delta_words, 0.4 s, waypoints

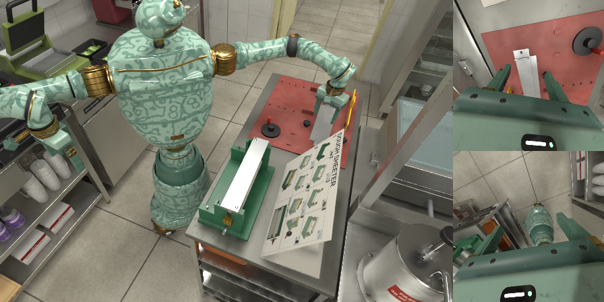R -472 640 523, 0 100 0, -86 0 51, 110. L 410 734 841, 0 100 -1, -70 0 72, 70. Base. Camera 1780, 1 75 66, 100 -1 0

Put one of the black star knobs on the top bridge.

R right 0 L right 119 down 67 away 12 cw 6
